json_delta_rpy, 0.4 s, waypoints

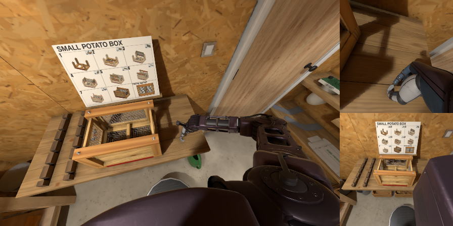R 404 -150 40, -30 39 -87, 82 -36 -45, 9, tips 12 24 104, 13 55 105, 6 37 62, -8 34 56, -18 33 50. Base. Head -11 54. Camera 122 -17 704, 57 -11 -81, -20 -98 0

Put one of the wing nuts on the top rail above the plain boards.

{"arm": {"position": {"x": -0.4, "y": -0.5, "z": -6.0}, "rotation": {"roll": -9.2, "pitch": 7.6, "yaw": -23.7}, "thumb": {"thumb_x": 0.2, "thumb_y": 0.3, "thumb_z": 0.1}, "index": {"index_x": -0.3, "index_y": -0.1, "index_z": 0.0}, "middle": {"middle_x": 0.0, "middle_y": 0.0, "middle_z": -0.6}, "ring": {"ring_x": 0.0, "ring_y": 0.0, "ring_z": 0.1}, "little": {"little_x": 0.3, "little_y": 0.0, "little_z": -0.6}}}
